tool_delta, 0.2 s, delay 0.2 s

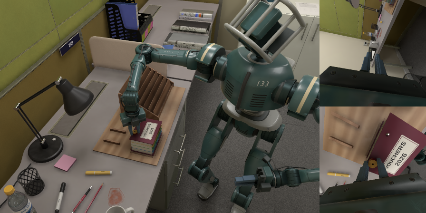R -137 930 858, 0 100 0, 93 0 37, 24. L 293 917 572, -100 8 -2, 8 100 0, 13. Base. Camera 1047, -1 67 74, 100 2 0

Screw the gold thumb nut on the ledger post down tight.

R500500500500500519476 B500500500
